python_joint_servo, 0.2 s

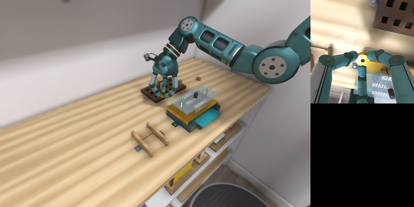R joints -10 18 84 39 -83 117, 495 153 899, 1 5 -100, -24 -97 -5, 22, tips 0 -18 152, 17 10 152, -18 10 152. Torso joints 783. Base. Camera 95 487 1261, 62 -47 -63, -58 -81 2
arm.servo_j([-0.181, 0.315, 1.473, 0.675, -1.457, 2.035])
arm.gripper.move(0.022)
arm.move_thumb(0.000, -0.018, 0.152)
arm.move_index(0.017, 0.010, 0.152)
arm.move_middle(-0.018, 0.010, 0.152)
torso.move(0.783)
base.move(0.000, 0.000, 0.000)

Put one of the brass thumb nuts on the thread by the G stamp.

arm.servo_j([-0.175, 0.293, 1.600, 0.691, -1.562, 2.060])
arm.gripper.move(0.007)
arm.move_thumb(0.000, -0.012, 0.150)
arm.move_index(0.007, 0.008, 0.148)
arm.move_middle(-0.011, 0.006, 0.149)
